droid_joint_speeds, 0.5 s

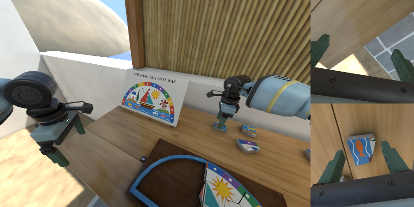R joints 130 35 -101 63 -82 87 -42, 653 -302 47, -1 0 -100, 94 -35 -1, 65. L joints 148 64 -104 122 104 -92 -20, 427 298 111, 0 0 -100, -97 -22 0, 110. Torso joints 323. Base. Camera 229 6 423, 83 6 -55, 7 -100 0

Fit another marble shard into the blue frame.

[-0.05, -0.01, 0.00, -0.02, -0.02, -0.04, -0.03, 0.41, 0.00, 0.00, 0.00, 0.00, 0.00, 0.00, 0.00, 0.00, 0.000, 0.000, 0.000, 0.000]
